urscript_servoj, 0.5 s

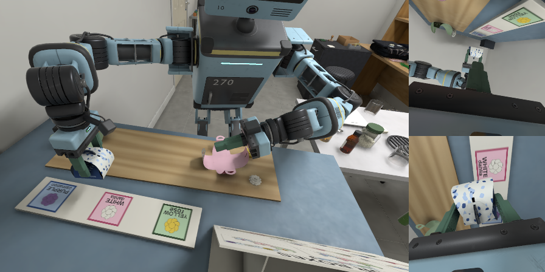R joints 135 61 -100 75 -84 96 -66, 555 -483 146, 0 0 -100, 99 -17 0, 67. L joints 107 15 -77 81 120 -37 -46, 549 -152 175, -1 -94 -33, 100 -1 0, 0. Torso joints 382. Base. Camera 923 -263 534, -75 14 -64, 12 99 7
servoj([2.3483, 1.0575, -1.7436, 1.3066, -1.4575, 1.6742, -1.1588]) # right
rq_move(99) # right
servoj([1.8625, 0.2532, -1.3481, 1.4152, 2.0925, -0.6501, -0.7986]) # left
rq_move(255) # left
set_torso([0.382])
set_base([0.000, 0.000, 0.0000])

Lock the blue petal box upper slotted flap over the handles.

servoj([2.2740, 1.0312, -1.7289, 0.8615, -1.5074, 1.6531, -1.4577]) # right
rq_move(108) # right
servoj([1.8626, 0.2524, -1.3478, 1.4137, 2.0928, -0.6511, -0.7993]) # left
rq_move(254) # left
set_base([0.000, 0.000, -0.0002])
